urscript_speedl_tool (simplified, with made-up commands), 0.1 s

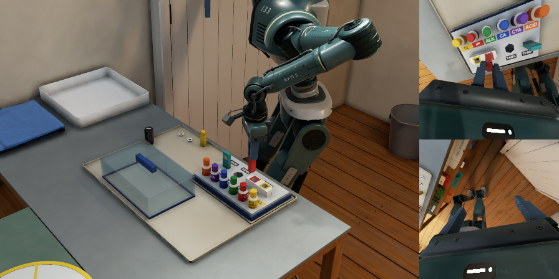R -7 635 2005, 0 100 0, -3 0 100, 110. L 130 834 1266, 0 100 0, -17 0 99, 16. Base. Camera 985, 0 53 85, 100 0 0

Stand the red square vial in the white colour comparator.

right: speedl(in_tool([0.000, 0.000, 0.000, 0.00, 0.00, 0.00]), a=5)
right: rq_move(0)
left: speedl(in_tool([-0.023, -0.001, 0.067, -0.06, 0.02, -0.18]), a=5)
left: rq_move(254)
set_base([0.000, 0.000, 0.00])
